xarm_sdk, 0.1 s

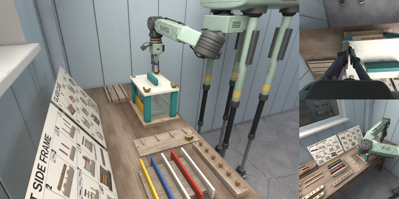R 536 -75 936, 0 0 -100, 7 100 0, 3. Base. Camera 921 868 1252, -31 -84 -45, -94 35 -1
arm.set_servo_cartesian([536.2, -75.2, 935.8, 179.8, -0.3, 175.8])
arm.set_gripper_position(21)
base.move(0.0, 0.0, 0.0)

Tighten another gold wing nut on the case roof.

arm.set_servo_cartesian([536.3, -75.0, 935.8, 179.8, -0.3, 175.8])
arm.set_gripper_position(120)
